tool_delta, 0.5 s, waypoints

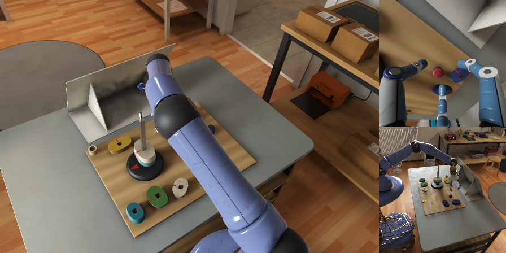R -29 769 761, 13 97 20, 74 -23 63, 69, tips 0 -43 147, 36 21 147, -37 21 147. Base. Camera 861, 5 74 67, 100 -6 0

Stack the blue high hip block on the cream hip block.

R496611557510514487501t500500500i501500500m499500500 B500500500
